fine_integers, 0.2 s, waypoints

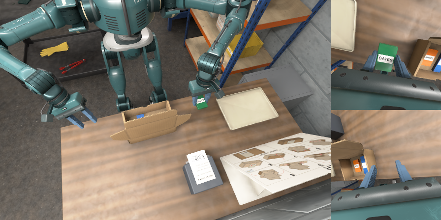R 512 -243 996, 38 32 -87, 0 -94 -35, 50. L 526 226 968, 15 1 -99, 1 -100 -1, 44. Base. Camera 841 -37 1623, -43 14 -89, 27 96 2
51179,-24304,99564,-27372,947,-5342,5037,52606,22598,96826,-31233,-188,-2338,4424,0,0,0

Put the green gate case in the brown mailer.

51168,-24317,99551,-27365,945,-5338,5037,51722,16453,96826,-31281,-173,-2336,3484,-5,-11,0
